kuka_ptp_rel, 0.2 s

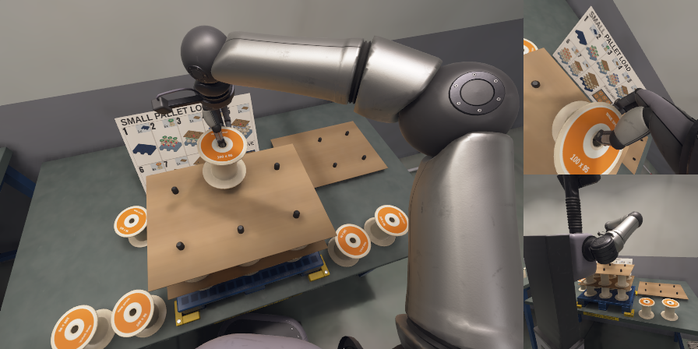R joints 119 8 76 85 -76 -74 53, 467 117 384, -29 -15 -95, 89 33 -32, 19, tips 12 13 104, 17 45 105, 3 44 104, -11 41 103. Torso joints 834. Base. Camera 123 4 756, 57 4 -82, 7 -100 0

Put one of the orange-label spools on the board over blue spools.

PTP_REL {A1 -0.37, A2 -2.56, A3 -0.66, A4 -2.97, A5 1.05, A6 -2.43, A7 -1.46}
GRIP(3.8)
SET_thumb({thumb_x 1.1, thumb_y -0.1, thumb_z 0.8})
SET_index({index_x 0.4, index_y 1.2, index_z 0.5})
SET_middle({middle_x 0.5, middle_y -1.1, middle_z -0.8})
